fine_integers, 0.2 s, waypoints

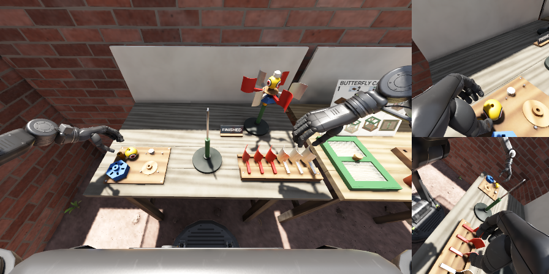R 343 -336 253, 0 0 -100, 1 100 0, 34, tips 15 22 124, 21 72 125, 4 71 125, -12 72 122, -28 74 109. L 439 405 117, -12 -46 -88, -97 24 0, 46, tips 16 -16 125, 21 -78 126, 4 -77 125, -13 -78 122, -27 -79 110. Base. Head 0 50. Camera 68 1 613, 64 0 -77, 0 -100 0
34347,-33589,25342,-218,-31376,68,3444,1512,2199,12418,2097,7150,12544,406,7136,12514,-1240,7196,12172,-2752,7379,10923,43891,40465,11662,16745,-21469,4165,4571,1563,-1644,12452,2120,-7754,12580,351,-7675,12550,-1279,-7751,12193,-2734,-7915,10960,0,0,0,3,8706

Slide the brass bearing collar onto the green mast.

34399,-33610,25290,-186,-31406,72,3435,1517,2159,12432,2094,7100,12551,409,7129,12511,-1244,7253,12175,-2730,7356,10922,43691,42665,7462,17336,-21067,4322,4608,1551,-1625,12451,2116,-7740,12579,354,-7719,12587,-1275,-7757,12189,-2825,-7885,10952,-64,-48,-1,5,8653
